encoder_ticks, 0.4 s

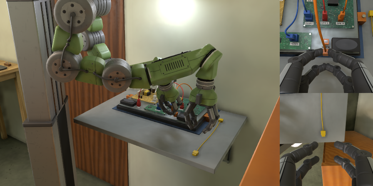R joints -2 -17 81 43 51 -139 90, 493 -196 137, -3 -4 -100, 81 -58 0, 33, tips 18 -25 147, 18 24 146, -18 25 147, -18 -24 147. L joints -42 -14 44 79 29 -143 -126, 422 38 89, 25 37 -90, 82 -57 0, 4, tips 19 8 145, 18 -12 145, -18 -4 145, -18 4 144. Torso joints 832. Base. Camera 257 -1045 618, 2 92 -38, 100 -2 0
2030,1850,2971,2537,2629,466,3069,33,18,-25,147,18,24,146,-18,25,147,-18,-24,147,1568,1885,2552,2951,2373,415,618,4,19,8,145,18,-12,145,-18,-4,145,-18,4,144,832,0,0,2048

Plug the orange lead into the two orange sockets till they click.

2029,1851,2971,2536,2629,466,3070,33,19,-25,146,18,25,146,-18,25,147,-18,-25,147,1578,1897,2516,2960,2304,457,576,0,19,-30,116,17,42,91,-18,45,94,-18,-44,93,832,0,0,2048
